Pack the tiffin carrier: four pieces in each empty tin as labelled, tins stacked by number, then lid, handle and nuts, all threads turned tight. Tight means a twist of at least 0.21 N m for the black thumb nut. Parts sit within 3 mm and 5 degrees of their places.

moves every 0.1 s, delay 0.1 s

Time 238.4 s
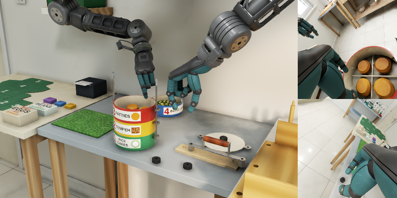C519 R521570445500600499415500552016t515525624i515569626m506543574r490541566e605457433 L496584517515599499494502600029t515484624i515423625m507457574r490460566e415518585

L500526500
L500529500
L500525500
L500518500
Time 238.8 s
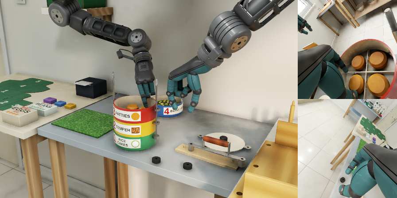C519 R521570445500600499415500552016t515525624i515569626m506543574r490541566e605457433 L496593517514599499494502600029t515484624i515423625m507457574r490460566e416520583

L500510500
hold
hold
hold
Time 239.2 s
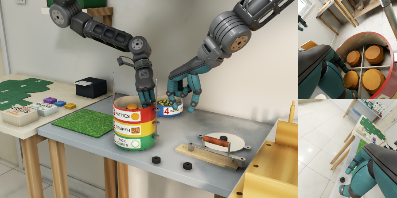C519 R521570445500600499415500552016t515525624i515569626m506543574r490541566e605457433 L496598517515599499494502600029t515484624i515423625m507457574r490460566e417521582

Lt500495500i500505500
hold
Li500505500
Lt501498500i501503500
Lt501497500i501504499m500500498r500500498
Lt501495500i501505499m500500497r500500497
L500496501m500500497r500500497
